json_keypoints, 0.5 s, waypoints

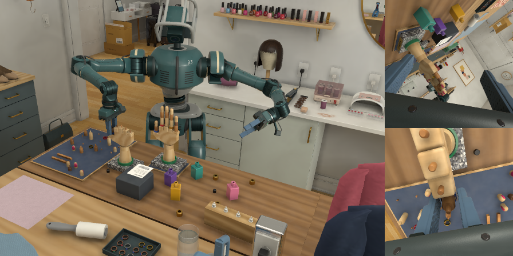R 478 -297 174, 0 0 -100, 88 -48 0, 27. L 545 304 212, 37 -85 -38, 72 0 70, 100. Base. Camera 2016 -13 960, -89 5 -45, 4 100 3
{"right": {"points": [478.2, -297.4, 293.6, 457.8, -286.0, 173.6, 498.6, -308.6, 173.6]}, "left": {"points": [501.5, 406.6, 257.1, 588.3, 304.3, 253.7, 502.6, 304.6, 170.0]}, "base": [0.0, 0.0, 0.000]}

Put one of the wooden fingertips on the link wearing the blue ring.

{"right": {"points": [478.1, -297.4, 314.6, 453.9, -283.9, 194.6, 502.4, -310.7, 194.6]}, "left": {"points": [501.6, 406.9, 257.1, 588.3, 304.6, 253.6, 502.6, 304.9, 170.0]}}
